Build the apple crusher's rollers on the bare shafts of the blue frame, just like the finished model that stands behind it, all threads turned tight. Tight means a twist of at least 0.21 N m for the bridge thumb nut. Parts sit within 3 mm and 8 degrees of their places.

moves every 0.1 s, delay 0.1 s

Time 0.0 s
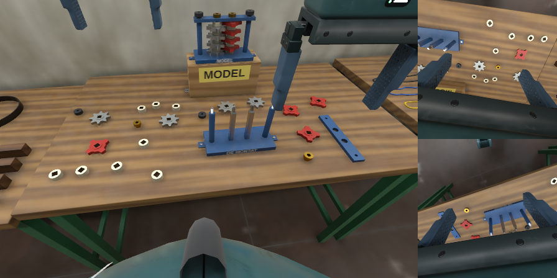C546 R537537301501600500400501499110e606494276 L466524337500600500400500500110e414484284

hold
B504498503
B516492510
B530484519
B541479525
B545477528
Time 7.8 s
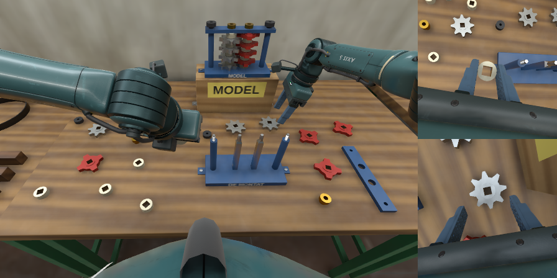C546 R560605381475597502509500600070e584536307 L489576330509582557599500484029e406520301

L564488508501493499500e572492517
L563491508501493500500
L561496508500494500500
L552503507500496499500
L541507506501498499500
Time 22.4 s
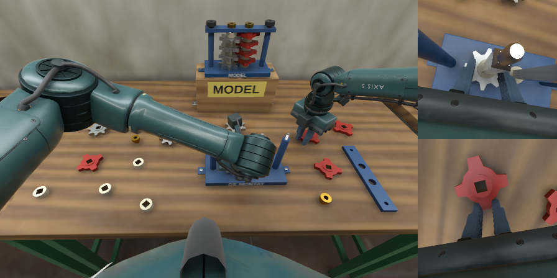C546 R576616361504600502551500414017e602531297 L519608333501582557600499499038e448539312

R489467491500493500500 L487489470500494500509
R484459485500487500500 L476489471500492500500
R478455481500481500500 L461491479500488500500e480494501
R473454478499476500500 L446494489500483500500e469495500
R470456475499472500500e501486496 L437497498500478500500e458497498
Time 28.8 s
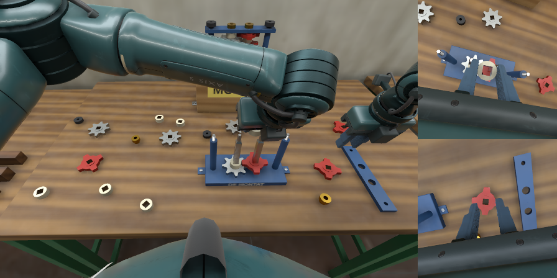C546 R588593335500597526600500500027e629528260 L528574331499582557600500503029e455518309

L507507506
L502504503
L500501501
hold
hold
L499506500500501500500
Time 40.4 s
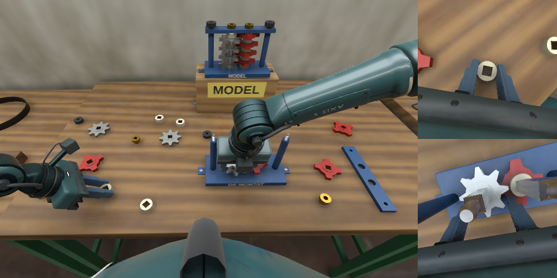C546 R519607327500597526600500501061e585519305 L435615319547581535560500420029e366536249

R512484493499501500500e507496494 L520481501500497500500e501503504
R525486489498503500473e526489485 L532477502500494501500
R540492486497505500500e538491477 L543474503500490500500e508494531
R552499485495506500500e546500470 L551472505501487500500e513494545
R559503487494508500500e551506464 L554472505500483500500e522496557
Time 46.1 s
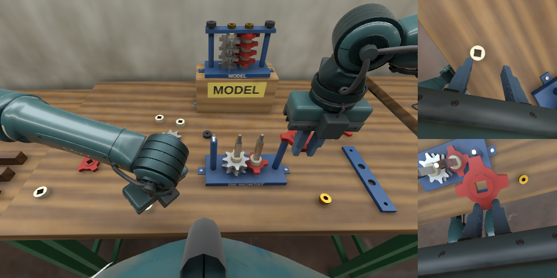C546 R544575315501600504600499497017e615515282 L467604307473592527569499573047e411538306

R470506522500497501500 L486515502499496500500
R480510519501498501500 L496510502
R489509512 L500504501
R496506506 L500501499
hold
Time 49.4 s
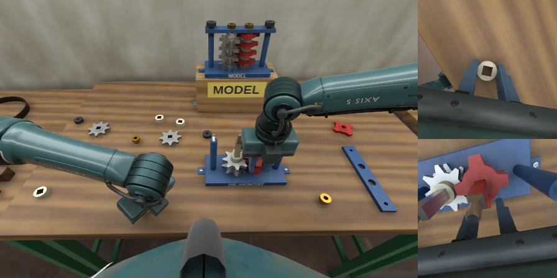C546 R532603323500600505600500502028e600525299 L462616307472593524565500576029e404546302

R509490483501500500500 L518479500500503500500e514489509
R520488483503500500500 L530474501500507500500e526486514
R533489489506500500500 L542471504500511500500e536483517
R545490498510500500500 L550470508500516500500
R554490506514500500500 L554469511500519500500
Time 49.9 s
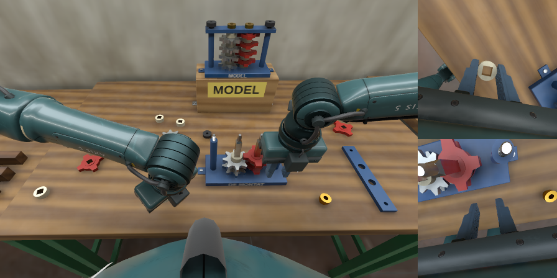C546 R543598316500599512600500502028e609522290 L477603308476593528574499567029e415540307

R558492512516500500500 L555470515500522500500
R560493518517500500500 L555471519500524499500
R558495522516500499500 L554473522500524499500
R554495526514500499500 L554474525501524499500
R546496527512500500500 L552476528501523499500
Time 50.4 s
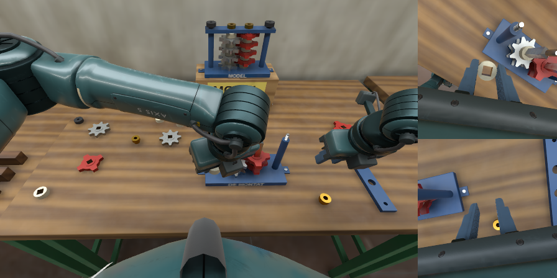C546 R576593327499591542600500503028e631532254 L509586319491593536597500526029e440530312

R535497526509500500500 L549478530501520500500
R523498522505500500500 L543482529500515500500
R511498516 L535486527500510499500
R504499510 L524492521501506499500
L514497514501503499500
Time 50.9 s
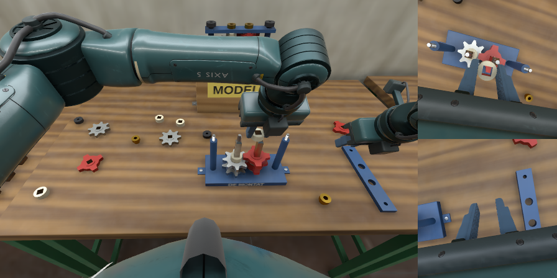C546 R587592336499587550600500503028e632534250 L530577331499593537600500502029e453526310

L507501508
L503501504
hold
hold
hold
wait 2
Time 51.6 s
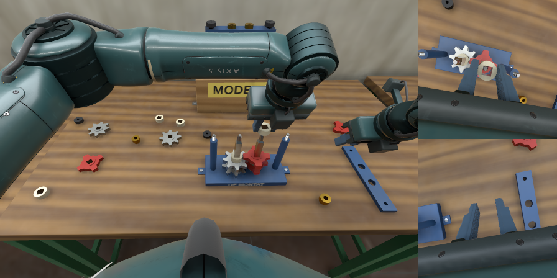C546 R587592337499587550600500503028e632534250 L533577334501593537600499500029e457526310

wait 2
L500506500
L500512500
L500515500
L500514500
L500515499
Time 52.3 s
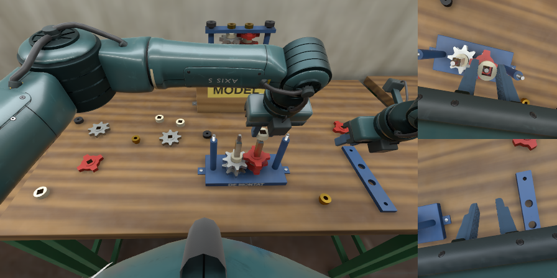C546 R587592337499587550600500503028e632534250 L533582334501593537600499500029e457529310

L500516499
L500518500
L500522500
L500524500
L500522500
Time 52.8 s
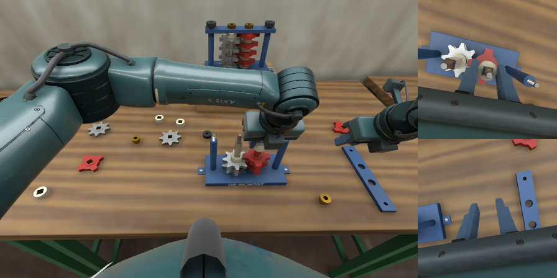C546 R587592337499587550600500503028e632534250 L533592334501593537600499500029e457534310

L500517500
L500511500
L500506500
hold
hold
L500500500
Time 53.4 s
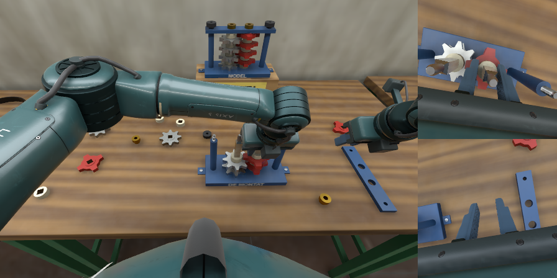C546 R587592337499587550600500503028e632534250 L533598334501593537600499500029e458538310

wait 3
L500500500500500500510
L500500500500500500509
hold
hold
R500499500 L500500498
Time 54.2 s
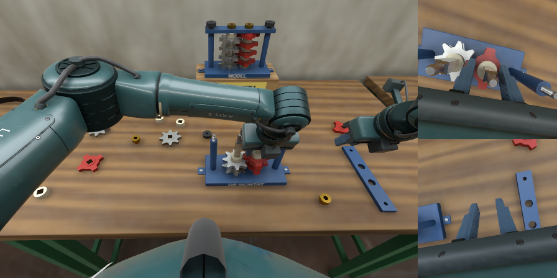C546 R587592337499587550600500503028e632534250 L533599334501593537600499500038e458538310

R499496499 L500498493
R497492499 L499495485
R492487501 L496488475
R486484503 L489481469501499500500
R477483505 L478472469
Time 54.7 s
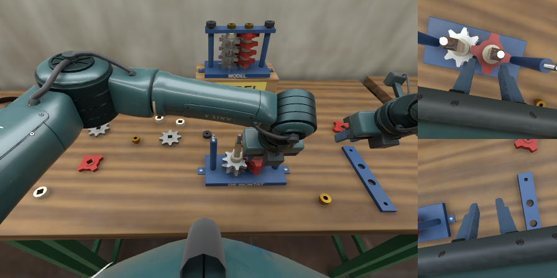C546 R584588337499587550600500503028e632533251 L531595326501593538600499500038e456536311

R468484507 L466465472501498500509
R461486508500499500500 L455463478501497501500
R456488509500499500540e484483537 L449463484502497501500
R454491509500499500540e478480540 L445465489502497501500
R453493509500499500540 L442467493502496501500
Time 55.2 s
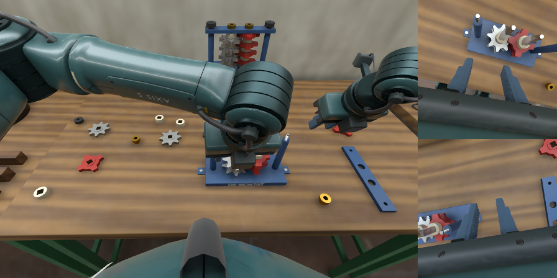C546 R565581341498587550600500504033e627527266 L509576314499591541600499504047e440526311

R452496509500499500532 L440470496502496501500e442473482
R452499509500498500500 L439472497502496501500e439473475
R452501509 L437475498502495500500e437485469
R452503509501499501500 L435479500502495500500
R453505509501498501500 L435484501502495501500
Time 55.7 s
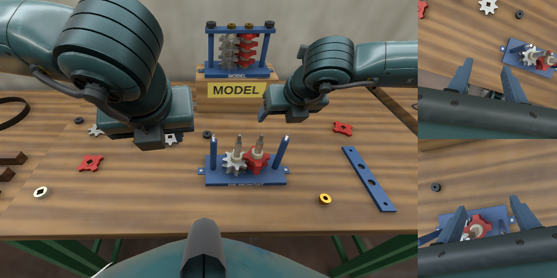C546 R540580346498587550600499506070e610519288 L477561312496589545599498512047e408515301

R454506508500498500500 L434487502502495501500
R454509508500498500500 L433491502502496501500
R453510509e459501523 L432497503503496501500
R454512509500498500500 L433503503503495501500
R455514508 L434509503503495501500
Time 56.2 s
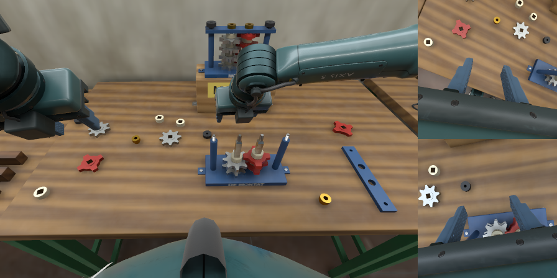C546 R515584352496587550600499509070e589519303 L441557314492587549598498520047e376523273

R456516508 L436517504502496501500
R457517508501498501500 L439525504502496502500
R457519508 L443532504503496502500
R458521508500499500500 L449540503503496501500
R459523507500499500500e456515504 L455548503502496501500
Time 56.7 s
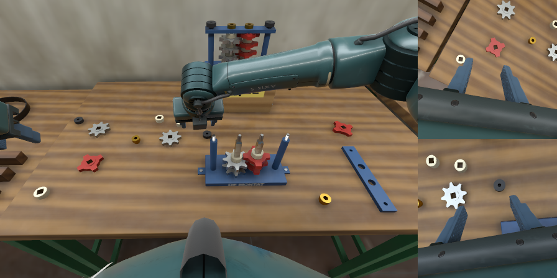C546 R491594356495586550599499511070e566526311 L408569317486584553596499527047e364535238

R463523507 L463554503502496501500
R468522506 L473558503502497501500e501502486
R473521505500499500500e483512498 L482557501502498501500e500503497
R480518504e477513498 L490550501
R485514504 L496538501502499500500
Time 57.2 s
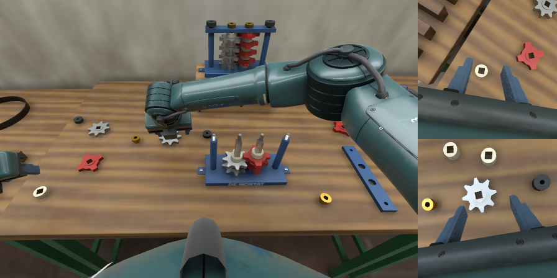C546 R472606360494587550599499513070e543536312 L392600319482582555595500532047e365537226

R491511501 L499527500
R496505501 L500515500
hold
hold
L501500501
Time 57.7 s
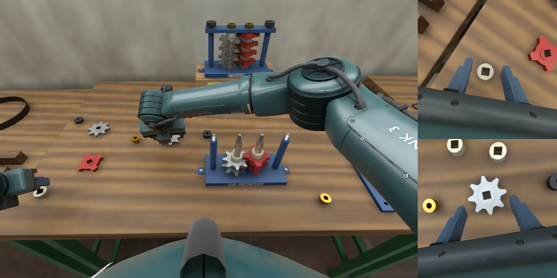C546 R469609361495587550599499513070e540539311 L391608318482581555594499533047e364538228

hold
L500500500
hold
hold
R500500501
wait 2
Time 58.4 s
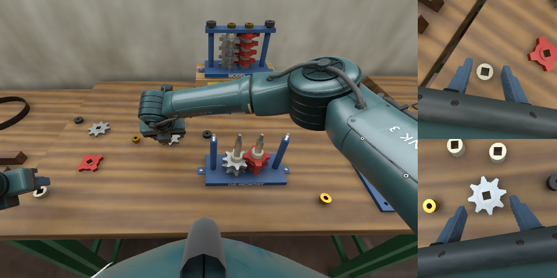C546 R470609361495587550599499513070e540538311 L391608319482581555594499533047e364538228

R500502500
R500504500
R500508500
R500511500501499500500
R500513500
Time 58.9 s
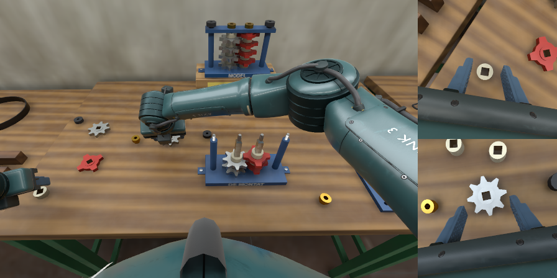C546 R470611361495587550599499513070e540540311 L391608319482581555594499533047e364538228

R500513499
R500510500
R500506500
hold
R500500500500500500460
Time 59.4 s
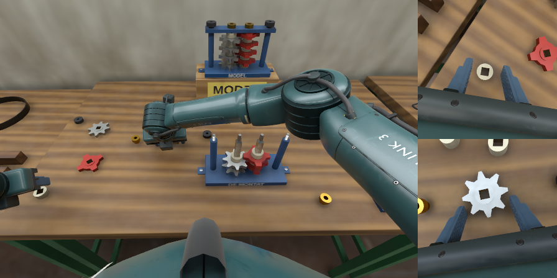C546 R470616361494586550599499514070e539543311 L391608319482581555594499533047e364538228

R500500500500500500460
R500500500500500500460
R500500500500500500460
R500500500500500500490
R500500500500500500490
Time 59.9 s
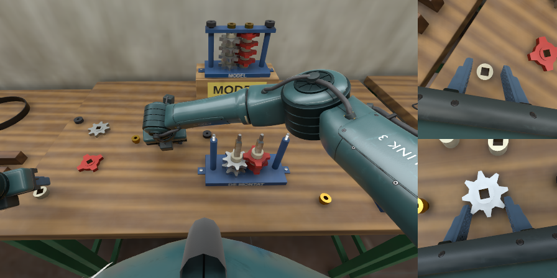C546 R470616361494586550599499514053e539543311 L391608319482581555594499533047e364538228

R500500500500500500490
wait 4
R501494500
R504487500
R512478500
R521469498500501500500
R532462494499502500500
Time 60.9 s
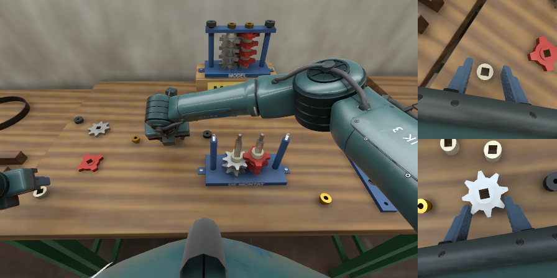C546 R473609361494586551599499513053e543539312 L392608319482581555594499533047e364538228

R540458488499503500500
R545457482500504500500
R546459477500504500500e548467493
R547462471499504500500
R546465467499504500500
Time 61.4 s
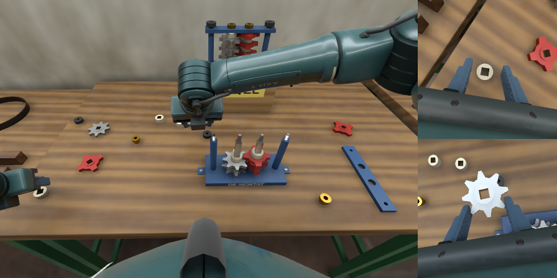C546 R495588351496586551600500508053e566524311 L391608319482581555594499533047e364538228

R544470463500504499500
R540476462500504499500
R533486465
R525495472e523491486
R515504482499501499500e512497493
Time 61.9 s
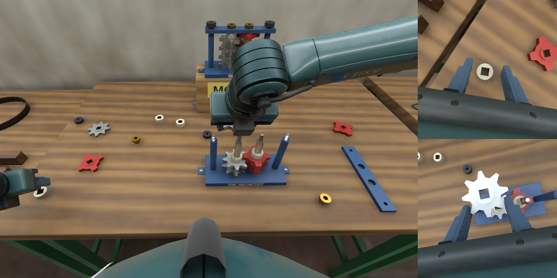C546 R516575332499586551600500502053e589514302 L391608319482581555594499533047e364538228

R507508490e503503499
R502506496e501503501
Re501500500
hold
hold
R500506500 L500501500
